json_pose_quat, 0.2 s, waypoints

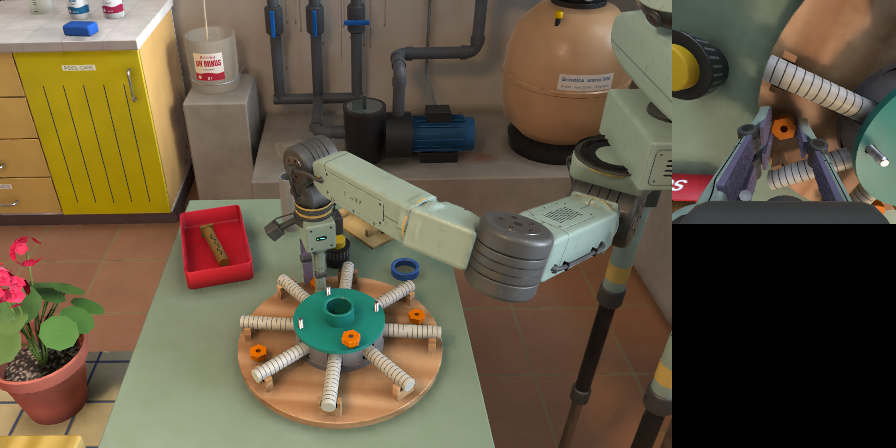R 717 27 39, 0 0 -100, -34 94 0, 27. Base. Camera 626 929 775, 5 -83 -56, -100 -4 -2
{"arm": {"position": [0.717, 0.027, 0.039], "rotation": [0.001, 0.170, -0.985, 0.001], "gripper": 0.027}, "base": [0.000, 0.000, 0.000]}

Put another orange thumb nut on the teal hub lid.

{"arm": {"position": [0.717, 0.027, 0.054], "gripper": 0.022}}
